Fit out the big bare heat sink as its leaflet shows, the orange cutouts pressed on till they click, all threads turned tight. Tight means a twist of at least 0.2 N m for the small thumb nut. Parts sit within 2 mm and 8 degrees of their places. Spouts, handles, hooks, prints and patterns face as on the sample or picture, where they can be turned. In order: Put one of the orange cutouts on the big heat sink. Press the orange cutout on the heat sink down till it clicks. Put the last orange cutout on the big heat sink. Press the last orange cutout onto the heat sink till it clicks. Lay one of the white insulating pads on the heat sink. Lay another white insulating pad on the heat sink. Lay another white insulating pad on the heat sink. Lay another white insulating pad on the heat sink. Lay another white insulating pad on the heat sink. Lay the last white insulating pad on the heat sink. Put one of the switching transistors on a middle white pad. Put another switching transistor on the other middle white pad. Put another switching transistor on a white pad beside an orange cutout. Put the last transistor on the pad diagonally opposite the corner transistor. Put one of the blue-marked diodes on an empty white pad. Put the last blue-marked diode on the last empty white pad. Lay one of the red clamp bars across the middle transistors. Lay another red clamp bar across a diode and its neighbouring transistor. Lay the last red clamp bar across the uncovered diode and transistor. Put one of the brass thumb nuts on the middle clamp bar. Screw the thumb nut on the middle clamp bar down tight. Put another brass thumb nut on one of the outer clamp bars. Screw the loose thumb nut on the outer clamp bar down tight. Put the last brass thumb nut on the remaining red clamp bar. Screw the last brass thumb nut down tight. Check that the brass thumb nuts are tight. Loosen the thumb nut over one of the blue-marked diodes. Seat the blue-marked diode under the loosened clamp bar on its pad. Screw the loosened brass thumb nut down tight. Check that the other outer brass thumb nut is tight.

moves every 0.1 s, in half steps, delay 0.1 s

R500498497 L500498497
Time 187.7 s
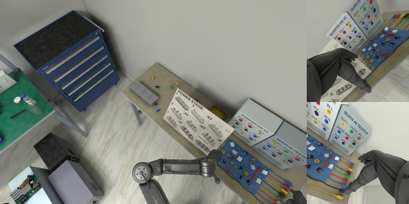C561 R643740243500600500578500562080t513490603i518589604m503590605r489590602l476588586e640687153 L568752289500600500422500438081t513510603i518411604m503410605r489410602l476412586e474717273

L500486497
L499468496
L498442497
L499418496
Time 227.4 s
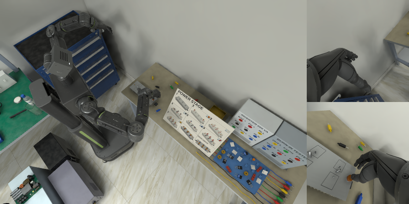C561 R487785416499600500577501564022t512523605i521557605m505558605r492534555l482533550e462727327 L395724526500600500417500444081t513510603i518411604m503410605r489410602l476412586e306706518

R494498492
R485494488t501493500
R474496483
R470500482t499499499
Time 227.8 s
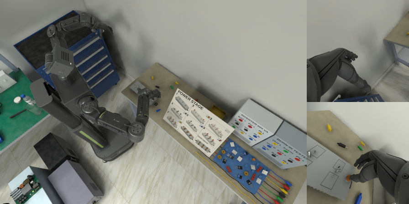C561 R487785415499600500577501564027t514518606i521557605m505558605r492534555l482533550e462727326 L396724526500600499417499444081t513510603i518411604m503410605r489410602l476412586e306706518

R475508485t499504498
R486516490t499505499
R495520495
R499520498
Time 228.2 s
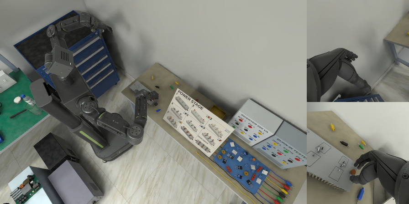C561 R483785413500600500577500564027t513518605i521557605m505558605r492534555l482533550e460728323 L396724526500600500417500444081t513510603i518411604m503410605r489410602l476412586e305706518

hold
hold
hold
R498500499t499503499i499499500m500498500
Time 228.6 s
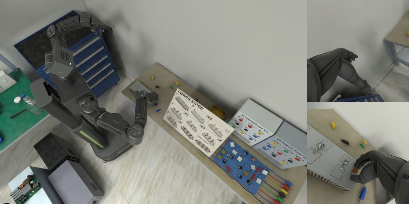C561 R483788413500600500577500564024t513520605i521557605m505558605r492534555l482533550e460729323 L396724526500600500417500444081t513510603i518411604m503410605r489410602l476412586e305706518

Rt499505499i499496500m500495500
Rt500505500
Ri500496500m500495500
Rt500503500i500496500m500495500
Rt500504500
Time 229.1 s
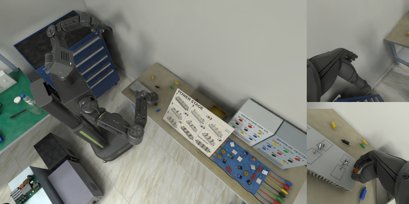C561 R483788413500600500577500564015t513525604i520553605m505553605r492534555l482533550e460729323 L396724526500600500417500444081t513510603i518411604m503410605r489410602l476412586e305706518

Rt500502499i500501500m500499499
Rt501508498i500498499m500497498r500500499l500500499
Rt501513495i499495498m500494497r500500497l501500498
Rt501515495i499494498m499493497
Ri499494498m499493497l501500498
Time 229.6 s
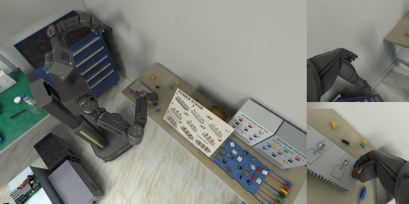C561 R483788413500600500577500564010t513528604i520551605m505550605r492534555l482533549e460729323 L396724526500600500417500444081t513510603i518411604m503410605r489410602l476412586e305706518

Rr500500498l500500498
Rt501514495i499494498m500493497r500500498
Rt501513496r500500498l500500498
Rm500494498r500500498
hold
Rt501513495r500500498l500501498
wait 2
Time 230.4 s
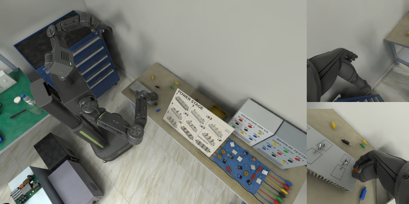C561 R483788413500600500577500564008t513529604i520550604m505549605r492534549l482534544e460729323 L396724526500600500417500444081t513510603i518411604m503410605r489410602l476412586e305706518

R499498498
R499496498r500501499l500501499
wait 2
Rt501515495i499493498m500493497r499501499
Rt501512496i499494498m500494497
R500498500t500504499i500498499m500498499r500500501
Rt500499500i500501500m500501500r501499501
Rt500499500
Rt500499500i500502500m500502500
Rt500498500i500503500m500503500
Rt500496500i500505500m500506500r500500501l500500501
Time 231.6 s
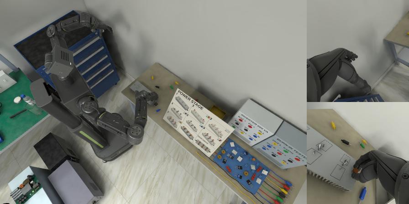C561 R483788413500600500577500564012t513526604i520552605m505551605r492534548l482535543e460729323 L396724526500600500417500444081t513510603i518411604m503410605r489410602l476412586e305706518

Rt500495500r499500503
Rm500504500r499499503l500499503
Ri500501501r500499505l501497504
R499498498r500500504l501498505
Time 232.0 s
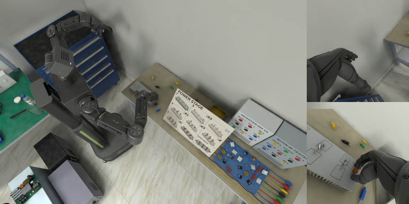C561 R483788413500600500577500564023t513522604i520557605m505557605r492534551l482534545e460729323 L396724526500600500417500444081t513510603i518411604m503410605r489410602l476412586e305706518

R499494498l500500503
R499486498r500500502l500500502
R497470497
R495456497r500500501l500500501
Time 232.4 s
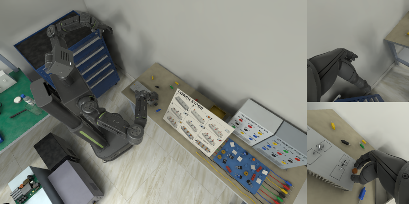C561 R483787413500600500577500564024t513521604i520557606m505558605r492534555l482533549e460728323 L396724526500600500417500444081t513510603i518411604m503410605r489410602l476412586e305706518

R487452493
R477456486
R463470474
R448482463
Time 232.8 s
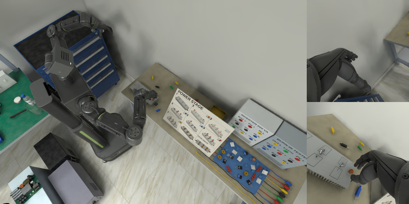C561 R481780412500600500577500564024t513521604i520557606m505558605r492534555l482533550e459726321 L396724526500600500417500444081t513510603i518411604m503410605r489410602l476412586e305706518

R430492451
R417496445
R426500451
R452500469
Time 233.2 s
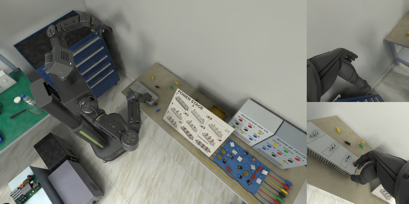C561 R469778404501600500577499564024t513521604i520557606m505558605r492534555l482533550e454726314 L396724526500600499417500444081t513510603i518411604m503410605r489410602l476412586e305706518

hold
hold
hold
hold
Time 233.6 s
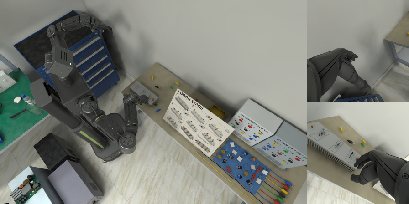C561 R465778401500600500577500564024t513521604i520557606m505558605r492534555l482533550e451725310 L396724526500600500417500444081t513510603i518411604m503410605r489410602l476412586e306706518

hold
R499484498500498500500
R501470498500492500500
R499466498500472500500
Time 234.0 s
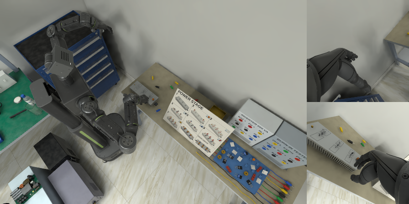C561 R465777401500600500577500564024t513521604i520557606m505558605r492534555l482533550e451725310 L396724526500600500417500444081t513510603i518411604m503410605r489410602l476412586e305706518

R498470499500448500500
R497476497500436500500
R500476500502436499500
R501482498502456499500
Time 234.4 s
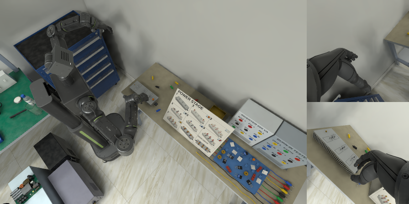C561 R465772401500600499556501583024t513521604i520557606m505558605r492534555l482533550e448724307 L396724526500600500417500444081t513510603i518411604m503410605r489410602l476412586e305706518

R500490500
hold
R498500499500498500500
hold
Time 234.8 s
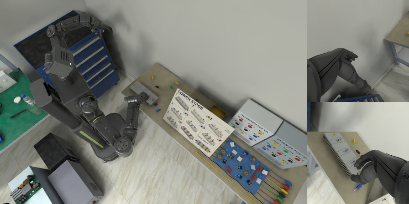C561 R465770401500600500543500590024t513521604i520557606m505558605r492534555l482533550e446723305 L396724526500600500417500444081t513510603i518411604m503410605r489410602l476412586e305706518

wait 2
B500497500
B501492501
B501486502
B501481503
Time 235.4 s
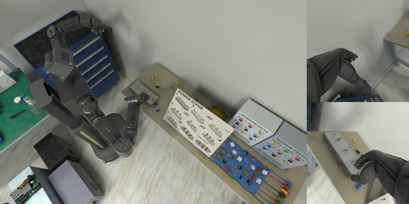C561 R466770400501600500543500590024t513521604i520557606m505558605r492534555l482533550e447723304 L396724525500600499417500444081t513510603i518411604m503410605r489410602l476412586e306706517

R502500494 B502475504
B503469504
B503463505
B503459506
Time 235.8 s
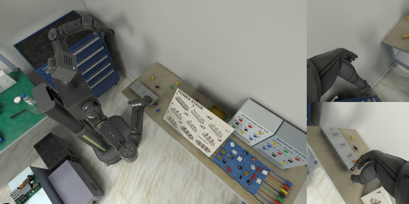C561 R473770393500600500542500591024t513521604i520557606m505558605r492534555l482533550e454723298 L402724517500600499418500443081t513510603i518411604m503410605r489410602l476412586e311706509

B504454507
B504449507
B504445507
B504441508
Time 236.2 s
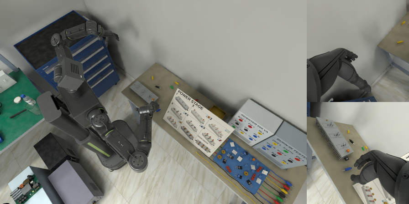C561 R485770380500600500540500592024t513521604i520557606m505558605r492534555l482533550e467723285 L412724503500600499419500441081t513510603i518411604m503410605r489410602l476412586e320706494

B505437509
B506434509
B506431509
B506428510
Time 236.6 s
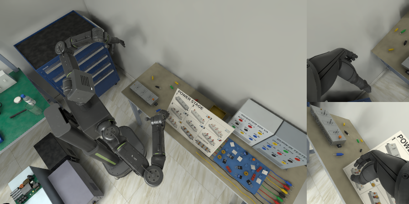C561 R502770363500600500538500593024t513521604i520557606m505558605r492534555l482533550e486723268 L426724484500600500420500439081t513510603i518411604m503410605r489410602l476412586e334706473

B506426511
B506425511
B506423510
B507422510
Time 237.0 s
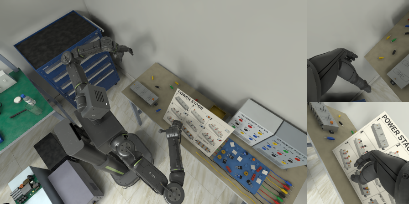C561 R522770344500600500535500594024t513521604i520557606m505558605r492534555l482533550e508723249 L442724462500600500422500437081t513510603i518411604m503410605r489410602l476412586e350706449

B507422511
B507422511
B506422511
B506423511
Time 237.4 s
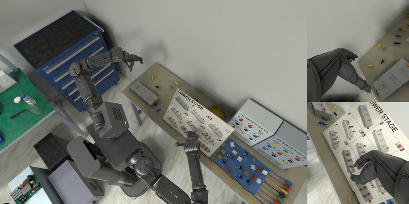C561 R541770327500600500532500595024t513521604i520557606m505558605r492534555l482533550e533723229 L458724443500600500424500435081t513510603i518411604m503410605r489410602l476412586e369706425

B506425511
B506427510
B506429509
B506432509
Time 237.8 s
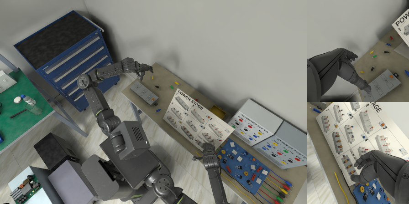C561 R565770306500600500529500596024t513521604i520557606m505558605r492534555l482533550e557723211 L478724419500600500426500433081t513510603i518411604m503410605r489410602l476412586e388706401

B506435509
B505438509
B504442508
B504446508
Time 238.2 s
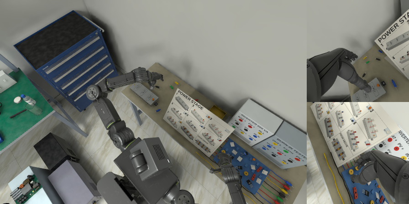C561 R584770291500600500527500596024t513521604i520557606m505558605r492534555l482533550e579723195 L494724402500600500428500431081t513510603i518411604m503410605r489410602l476412586e405706381

B504450507
B504455506
B503460505
B503465505
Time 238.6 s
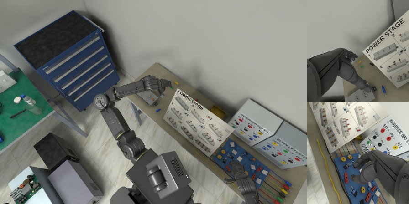C561 R598771280500600500525500597024t513521604i520557606m505558605r492534555l482533550e596723184 L507724389500600500429500429081t513510603i518411604m503410605r489410602l476412586e418706366

B502470505
B502476504
B501482502
B501488501
